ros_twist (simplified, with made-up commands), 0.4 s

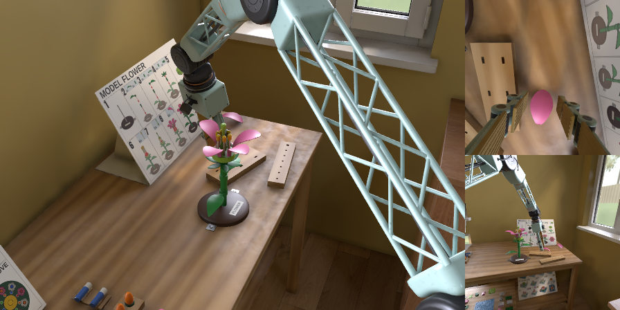R 727 -660 39, -12 -22 -97, 88 -47 0, 60. Base. Camera 181 591 943, 31 -77 -57, -93 -38 1

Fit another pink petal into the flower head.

twist: {linear: {x: 0.005, y: 0.007, z: -0.011}, angular: {x: -0.23, y: 0.11, z: 0.00}}
gripper: {position: 0.060}
cmd_vel: {linear: {x: 0.000, y: 0.000}, angular: {z: 0.000}}
